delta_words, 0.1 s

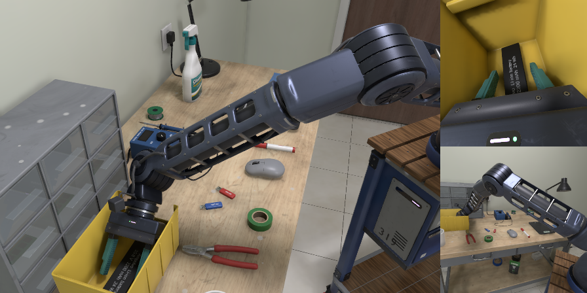R -190 705 503, -24 63 -74, -95 0 32, 67. Camera 737, 1 60 80, 100 -2 0

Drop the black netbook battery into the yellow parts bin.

R right 1 up 47 away 2
